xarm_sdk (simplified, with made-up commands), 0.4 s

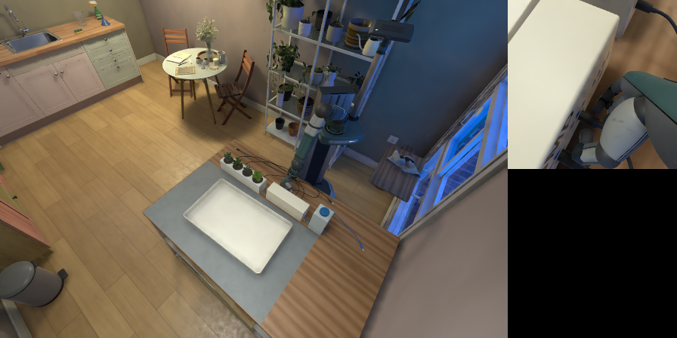R 448 -381 852, 69 12 -71, -51 -61 -61, 16, tips 18 25 107, 17 69 108, 6 44 67. Base. Camera 1270 -690 2159, -63 6 -77, 8 100 2
arm.set_servo_cartesian([448.1, -380.8, 852.2, -139.6, -20.9, -57.1])
arm.set_gripper_position(145)
arm.move_thumb(17.6, 25.0, 106.7)
arm.move_index(17.2, 68.8, 107.9)
arm.move_middle(6.5, 43.8, 66.9)
base.move(0.0, 0.0, 0.0)

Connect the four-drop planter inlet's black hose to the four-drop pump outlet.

arm.set_servo_cartesian([437.1, -376.0, 874.2, -140.3, -21.9, -55.9])
arm.set_gripper_position(155)
arm.move_thumb(17.6, 24.0, 106.7)
arm.move_index(16.6, 70.5, 107.4)
arm.move_middle(6.5, 43.8, 72.9)
